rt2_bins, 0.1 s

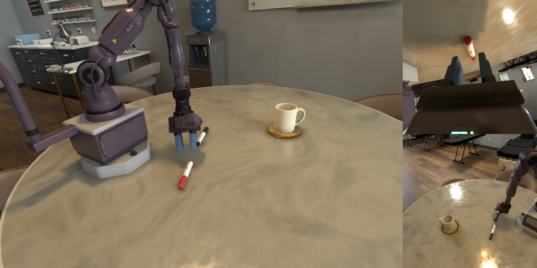R 255 92 66, 34 -45 -83, 91 36 17, 35. Camera 687 -428 462, -51 72 -47, 84 54 -8

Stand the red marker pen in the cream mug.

0 132 123 120 128 128 128 159
